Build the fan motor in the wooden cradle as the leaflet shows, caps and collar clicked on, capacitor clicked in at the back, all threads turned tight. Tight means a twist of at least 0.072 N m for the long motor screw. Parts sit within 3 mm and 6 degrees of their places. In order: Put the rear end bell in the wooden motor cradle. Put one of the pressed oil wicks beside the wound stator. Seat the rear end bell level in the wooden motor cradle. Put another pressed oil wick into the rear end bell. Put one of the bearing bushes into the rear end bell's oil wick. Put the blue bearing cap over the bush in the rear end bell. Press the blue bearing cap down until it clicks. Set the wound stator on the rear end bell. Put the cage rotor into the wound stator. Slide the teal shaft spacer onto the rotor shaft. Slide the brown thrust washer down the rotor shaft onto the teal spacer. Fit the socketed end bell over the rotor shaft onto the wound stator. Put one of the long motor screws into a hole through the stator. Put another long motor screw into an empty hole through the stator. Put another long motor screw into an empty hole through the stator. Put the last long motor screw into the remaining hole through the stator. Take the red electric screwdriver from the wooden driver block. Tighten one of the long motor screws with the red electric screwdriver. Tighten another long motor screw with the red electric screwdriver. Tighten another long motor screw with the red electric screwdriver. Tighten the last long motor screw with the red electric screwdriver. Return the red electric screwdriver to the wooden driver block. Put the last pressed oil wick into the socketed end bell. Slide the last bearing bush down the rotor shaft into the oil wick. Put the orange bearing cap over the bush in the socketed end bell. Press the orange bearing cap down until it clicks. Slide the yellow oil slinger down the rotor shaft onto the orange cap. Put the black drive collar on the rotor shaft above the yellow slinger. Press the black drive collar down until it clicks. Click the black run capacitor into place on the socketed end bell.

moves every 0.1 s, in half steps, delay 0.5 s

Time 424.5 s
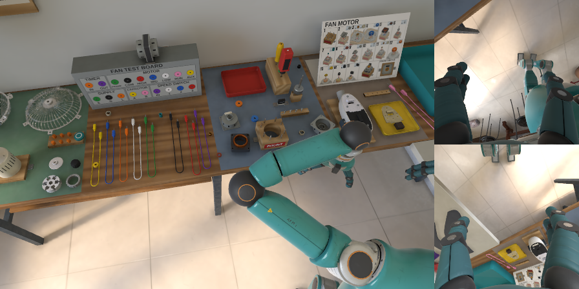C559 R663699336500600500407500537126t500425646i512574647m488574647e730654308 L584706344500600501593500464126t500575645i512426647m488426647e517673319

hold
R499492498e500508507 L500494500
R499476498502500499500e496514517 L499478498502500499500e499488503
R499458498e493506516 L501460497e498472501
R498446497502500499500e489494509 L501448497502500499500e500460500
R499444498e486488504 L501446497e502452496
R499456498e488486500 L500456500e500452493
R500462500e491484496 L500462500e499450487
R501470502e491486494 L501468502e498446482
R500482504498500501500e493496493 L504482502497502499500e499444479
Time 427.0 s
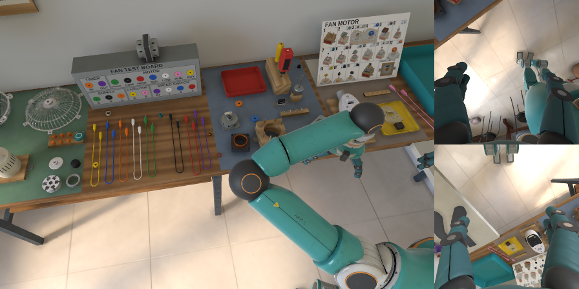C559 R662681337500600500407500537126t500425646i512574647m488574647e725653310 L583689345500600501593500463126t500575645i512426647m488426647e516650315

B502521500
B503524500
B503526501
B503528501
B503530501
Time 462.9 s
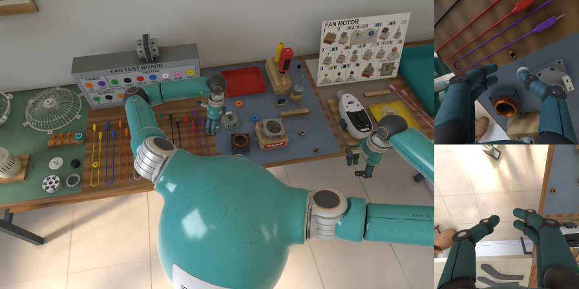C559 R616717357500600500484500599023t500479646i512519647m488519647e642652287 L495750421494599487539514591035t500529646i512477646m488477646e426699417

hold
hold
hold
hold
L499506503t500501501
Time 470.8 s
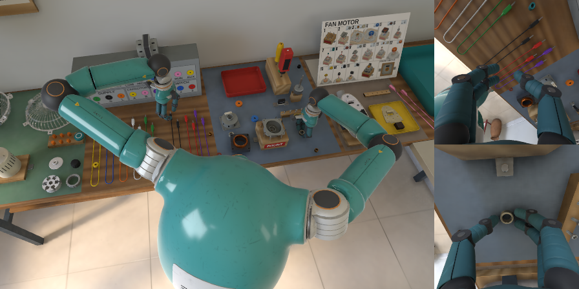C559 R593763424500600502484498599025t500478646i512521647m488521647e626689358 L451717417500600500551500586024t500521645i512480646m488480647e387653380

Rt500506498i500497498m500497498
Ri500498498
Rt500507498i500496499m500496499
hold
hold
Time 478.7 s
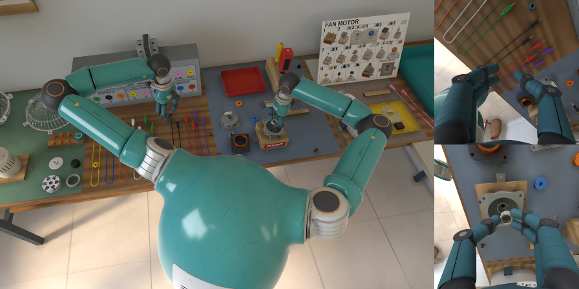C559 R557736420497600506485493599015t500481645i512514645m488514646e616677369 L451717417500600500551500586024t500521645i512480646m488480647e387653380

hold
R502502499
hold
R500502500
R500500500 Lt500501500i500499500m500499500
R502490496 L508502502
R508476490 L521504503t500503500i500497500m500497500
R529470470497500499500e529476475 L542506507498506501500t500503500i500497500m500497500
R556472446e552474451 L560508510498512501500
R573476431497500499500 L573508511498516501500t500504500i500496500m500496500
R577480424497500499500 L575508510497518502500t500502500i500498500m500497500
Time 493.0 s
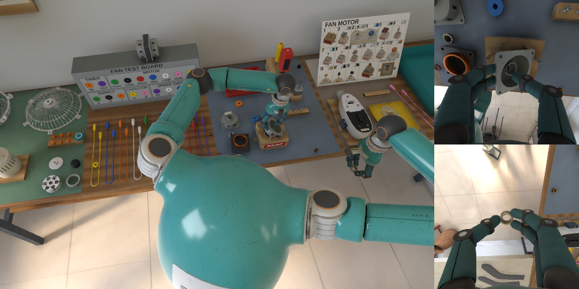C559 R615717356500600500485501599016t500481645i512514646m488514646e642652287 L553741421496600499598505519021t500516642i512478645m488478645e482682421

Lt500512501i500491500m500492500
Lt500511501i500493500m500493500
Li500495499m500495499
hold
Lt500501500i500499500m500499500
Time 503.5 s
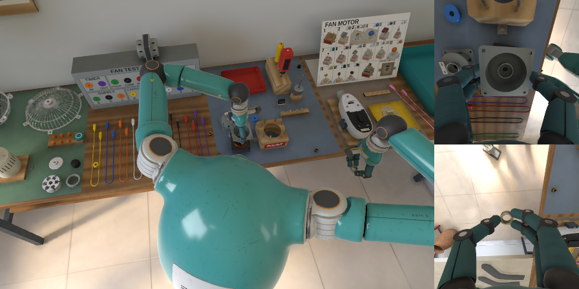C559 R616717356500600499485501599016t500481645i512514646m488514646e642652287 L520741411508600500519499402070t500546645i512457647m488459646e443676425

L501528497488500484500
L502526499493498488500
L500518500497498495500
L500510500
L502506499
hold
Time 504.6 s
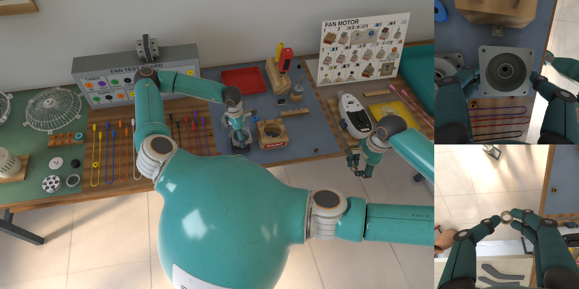C559 R616717356500600499485501599016t500481645i512514646m488514646e642652287 L520749410518598493519489402070t500546645i512457647m488459646e436683423

Lt500501500i500499500m500499500
Lt500502500i500498500m500498500
Lt500503500i500497500m500496500
Lt500504500i500496500m500496500
Lt500508500i500490500m500488500
Lt500505500i500492500m500490500
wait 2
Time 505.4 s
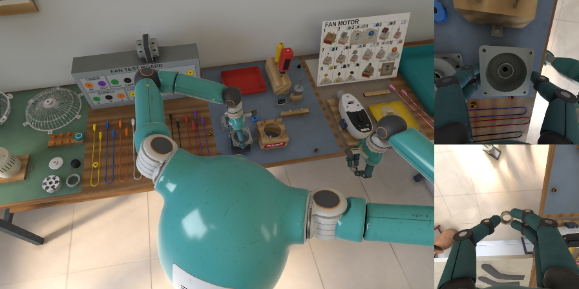C559 R616717356500600499485501599016t500481645i512514646m488514646e642652287 L520749410518598493519489402075t500549645i512455647m488458646e436683423

hold
hold
hold
L500500500502502503500
L500498500504502507500
L503496501505500511500
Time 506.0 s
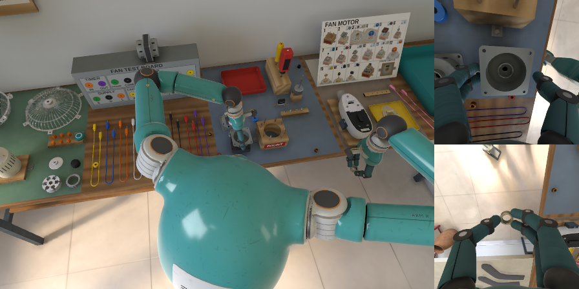C559 R616717356500600499485501599016t500481645i512514646m488514646e642652287 L520749410518598493519489402091t500555646i512446647m488446647e436683423

L506494501505500516500
L506492501506502517500
L505492504508502516500
L504494502507502515500
L503498501504502510500
hold
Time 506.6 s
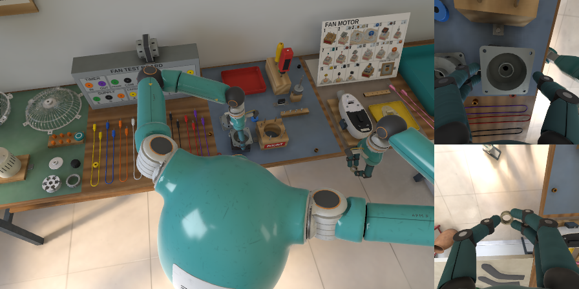C559 R616717356500600499485501599016t500481645i512514646m488514646e642652287 L521749410512599495519493402091t500555646i512446647m488446647e439682424

L500500500
hold
hold
L502500499500498500500t500497500i500501500m500502500
Lt500493500i500504500m500505500
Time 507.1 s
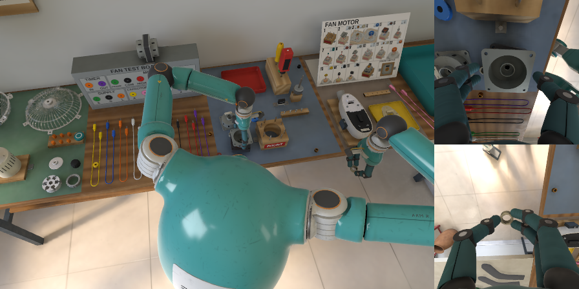C559 R616717356500600499485501599016t500481645i512514646m488514646e642652287 L521747411500600500518500402091t500555646i512446647m488446647e449680425

L502500499t500494500
Lt500497500i500504500m500505500
Lt500499500i500504500m500505500
Lt500499500i500504500m500505500
Lt500498500i500504500m500501500
Lt500502500i500505500
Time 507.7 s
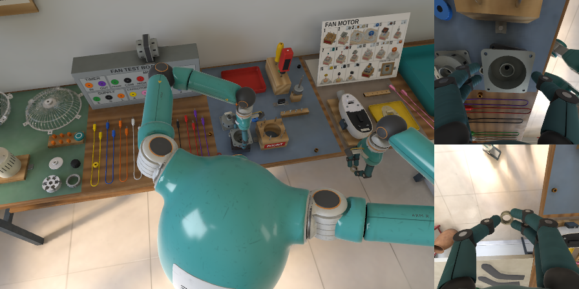C559 R616717356500600499485501599016t500481645i512514646m488514646e642652287 L522747411500600500519500402085t500551646i512448647m488449647e449680426

Lt500499500i500501500m500502500
Lt500493500i500504500m500506500
Lt500486500i500508500m500510500
Lt500485500i500509500m500511500
Lt500485499i500511499m500512499
Rm500497499
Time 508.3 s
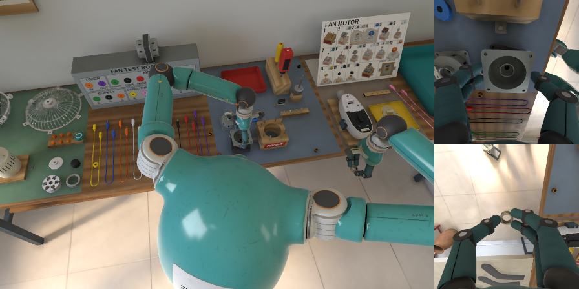C559 R616717356500600499485501599016t500481645i512514646m488514646e642652287 L522747411500600500519500402081t500551646i512453647m488453646e449680426

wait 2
L500492500
L500480500
L500464500e500470500
L500452500501500502500
L504442502
L513446506
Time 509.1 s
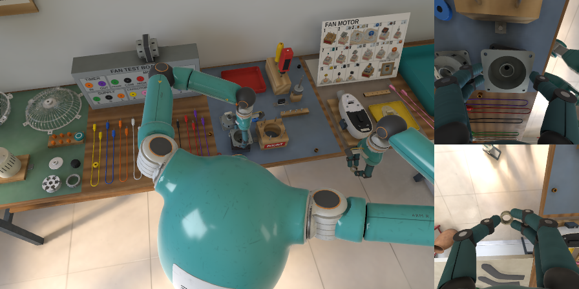C559 R616717356500600499485501599016t500481645i512514646m488514646e642652287 L522747411500600500519500402077t500548646i512454647m488454646e449680426

L539464514
L565480521498500501500
L579492524
L580498526
L574502525499500498500
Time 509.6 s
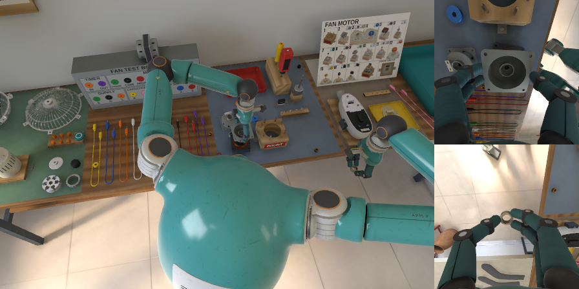C559 R616717356500600500485501599016t500481645i512514646m488514646e642652287 L522736411500600500519501402077t500548646i512454647m488454646e450673426

L570502522
L565502518
L557502516
L542502511
L528502506
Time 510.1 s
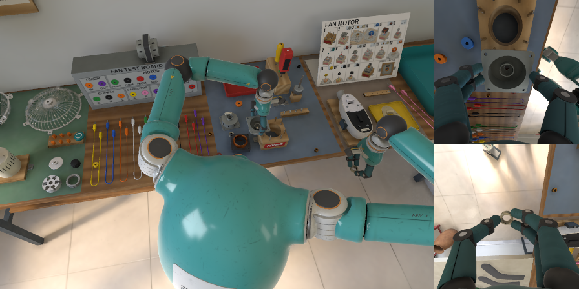C559 R616717356500600499485501599016t500481645i512514646m488514646e642652287 L540732417499600499519500402077t500548646i512454647m488454646e465671425

L512500504
hold
L500500500
hold
L499502498
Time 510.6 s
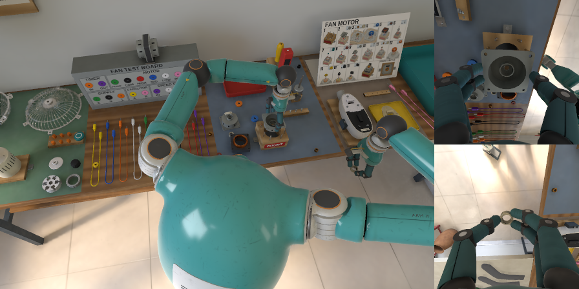C559 R616717356500600499485501599016t500481645i512514646m488514646e642652287 L555733421499600499519499402077t500548646i512454647m488454646e480673422

L499506498
L500514500
L500528500497502499500
L500536500496502500500
L500530500497502499500
L501520502
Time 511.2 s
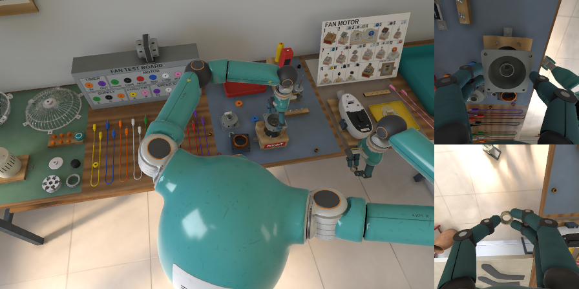C559 R616717356500600499485501599016t500481645i512514646m488514646e642652287 L555733421500600499519499402077t500548646i512454647m488454646e481673422

L500510500499500498500
L500502500
hold
hold
L498502501
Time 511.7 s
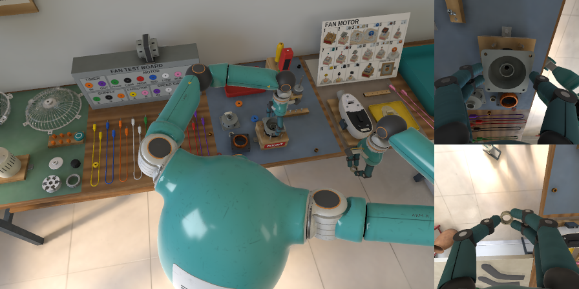C559 R616717356500600499485501599016t500481645i512514646m488514646e642652287 L556740421500600497517497402077t500548646i512454647m488454646e481677422

L498504501
L498510501501500502500
L500514500
L500514500
L500510500
hold
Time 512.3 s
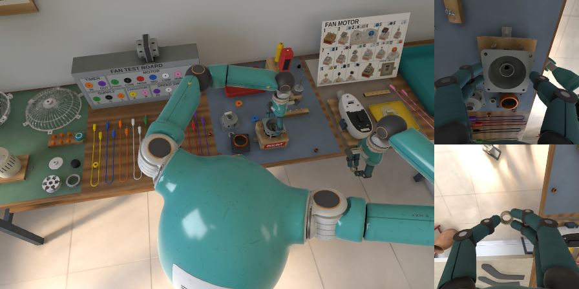C559 R616717356500600499485501599016t500481645i512514646m488514646e642652287 L555741422500600497517497402077t500548646i512454647m488454646e481678422

hold
L501500497t500487498i500513499m500514499
Li500513499m500514499
hold
L501502497
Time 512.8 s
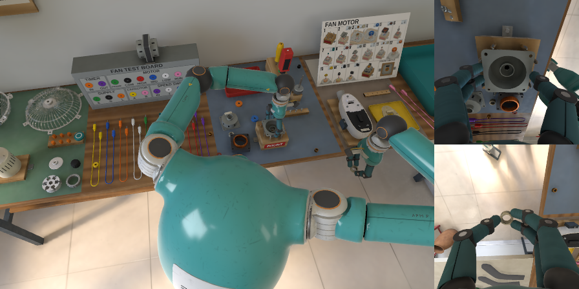C559 R616717356500600499485501599016t500481645i512514646m488514646e642652287 L555744422500600497517497402077t500548646i512455646m488455646e481680422

L501504497
L501508497t500487498
L501512497
L501512497
L501508497t500490499i500509499m500510499
Lt500497500i500503500m500503500
Lt500501500i500499500m500499500
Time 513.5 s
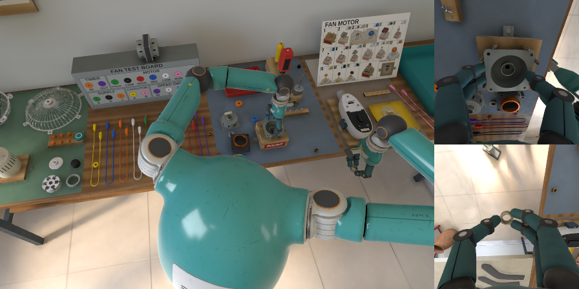C559 R616717356500600499485501599016t500481645i512514646m488514646e642652287 L555745422500600497518497402066t500541645i512458646m488458646e481680422

Lt500502500i500498500m500498500
Lt500504500i500497500m500497500
Lt500505500i500496500m500496500
Lt500511500i500490500m500490500
Li500492500m500492500
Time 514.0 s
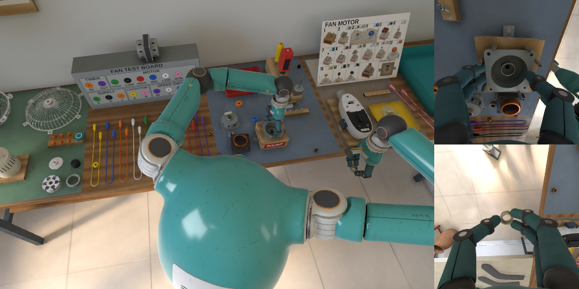C559 R616717356500600499485501599016t500481645i512514646m488514646e642652287 L555747422500600497517497402066t500541645i512458646m488458646e481681421

hold
hold
hold
hold
hold
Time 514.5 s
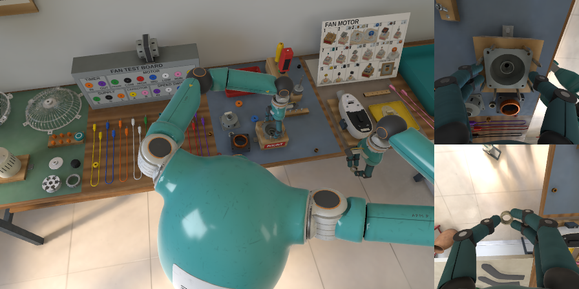C559 R616717356500600499485501599016t500481645i512514646m488514646e642652287 L555747422500600497517497402082t500549645i512450647m488450647e482681421

hold
R489504512 L500486500
R475506527 L498468501t500499500i500501500m500501500
R456510551 L487450501
R442514566 L472442503t500497500i500504500m500504500
R431518575 L447452505t500494500i500503500m500503500
R429518579503500501500 L428470505t500497500i500503500m500504500
R428518578e486532617 L418484504t500497500i500504500m500504500
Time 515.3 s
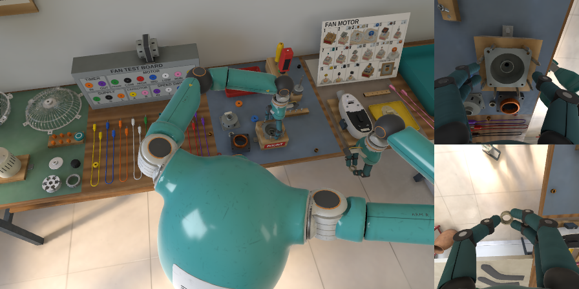C559 R614718358500600499485501599016t500481645i512514646m488514646e642653289 L555745422500600497517497402089t500554645i512447647m488447646e482680421

R428516578 L418484504i500505500m500506500
R430516576 L418484504t500498500i500505500
R429520575 L417486502501500502500t500498500i500505500m500506500
R426518574503498501500 L418486501t500497500i500505500
R426518574 L417486499t500493500i500505500m500505500e417480491
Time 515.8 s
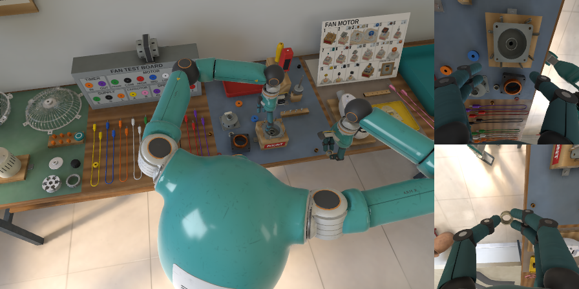C559 R598722377500600500485500599016t500481645i512514646m488514646e645663316 L543734422500600497518497402081t500549645i512450646m488451646e471674424

R426516574 L417486499t500497500i500505500m500504500
R426518574 L417484499t500495500i500505500m500505500
R425524572503500501500e432512573 L416484498500500500500t500495500i500505500m500505500
R431534567i500497499 L418484497i500505500m500505500
R450550548t500503500m500497499 L420486496501500502500t500495500i500505500m500505500
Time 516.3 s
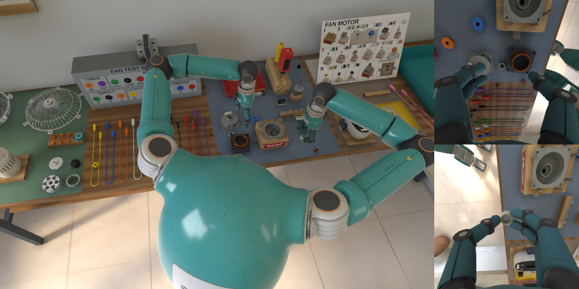C559 R578727398500600501484499599016t500481645i512514646m488514646e636671346 L521730423500600498518498402071t500546645i512458646m488458646e449671425

R470566528 L421486495t500495500i500505500m500505500
R489568512 L420484493t500495500i500505500m500505500
R497554502i500499499m500498499 L419484491500500500500t500495500i500505500m500505500
R500540500 L418484490t500495500i500505500m500505500
R500524500 L419486491t500495500i500505500m500505500
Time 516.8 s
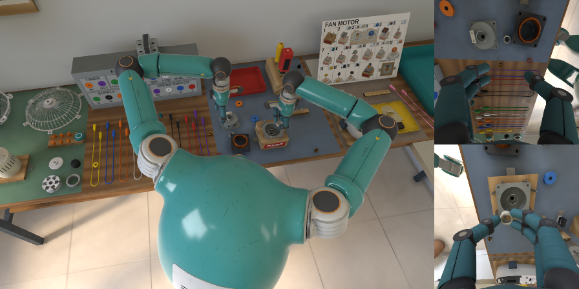C559 R559734417500600501484499599016t500481645i512514646m488514646e618675367 L498725422500600498518498402057t500539645i512464646m488465646e426666419

R500512500 L419486491t500495500i500505500m500505500
R500504500 L420486488t500495500i500505500m500505500
L420486488t500495500i500505500m500505500
L424486488501500502500t500495500i500505500m500504500
L441488492t500495500m500503500
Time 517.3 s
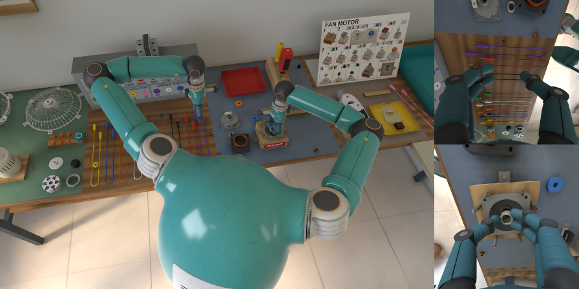C559 R557748419500600502484498599015t500481646i512514645m488514646e613684370 L476721420500600499517499402042t500531645i512471647m488472646e405661407

L461492494500500500500t500497499
L482496497t500498500
Lt500496499i500504499m500503499
Lt500500501i500501500m500501500
Li500499500
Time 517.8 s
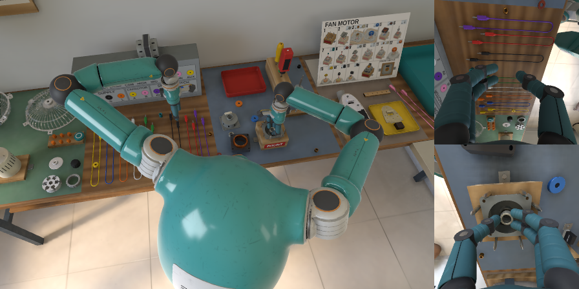C559 R557749419500600502484498599016t500481646i512514645m488514646e613685370 L455717417500600500518500402028t500524645i512479647m488479646e390654387

Li500498501m500499501
hold
hold
R500498500
hold
hold
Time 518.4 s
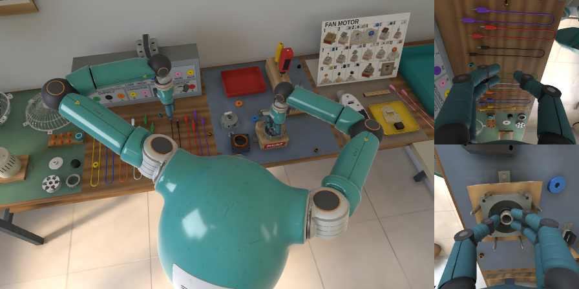C559 R557749419500600502484498599016t500481646i512514645m488514646e613685370 L452717417500600499518499402022t500520645i512481646m488481646e387652381

hold
R502506499
R502510499
R502512499
R500510500t500502499m500498500
Rt500501500i500499500m500499500
R500502500t500499500i500501500m500501500
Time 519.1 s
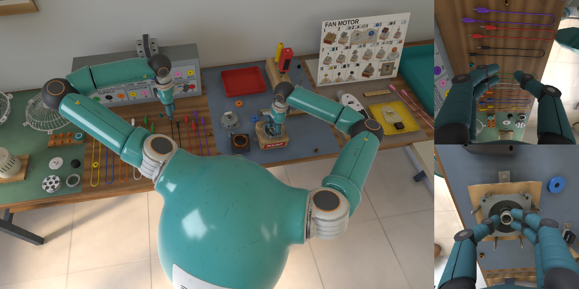C559 R557749419500600502484498599016t500481646i512514645m488514646e613685370 L452717417500600499518499402025t500522646i512479647m488480647e387652381

Rt500498500i500502500m500502500
Rt500498500i500502500
Rm500502500
R500502500i500501500m500502500
Rt500498500
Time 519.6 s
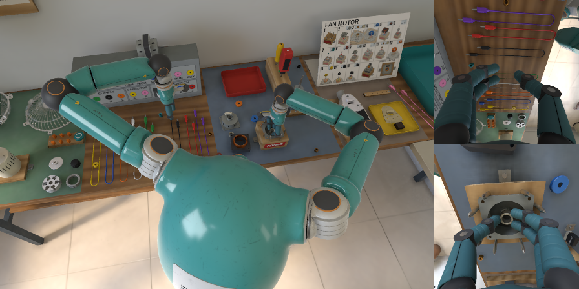C559 R557751419500600502484498599016t500481646i512515645m488514647e614686370 L452717417500600499518499402025t500522646i512479647m488480647e387652381

Rm500503500
Ri500502500
hold
Rt500497500m500504501
Rt500497501
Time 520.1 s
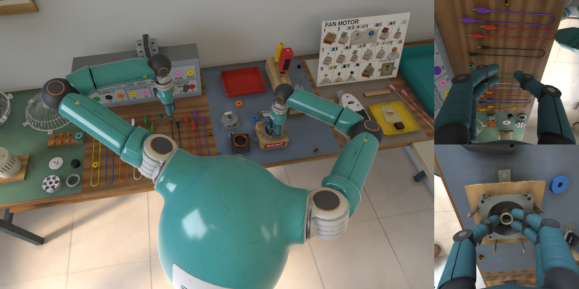C559 R557751419500600502484498599018t500480646i512516645m488515646e614686370 L452717417500600499518500402025t500522646i512479647m488480647e387652381

Ri500502501
R500500500t500496501
R500494500i500503501m500505502
R500486500t500499501i500504502m500504502
R501478502t500501500m500502501
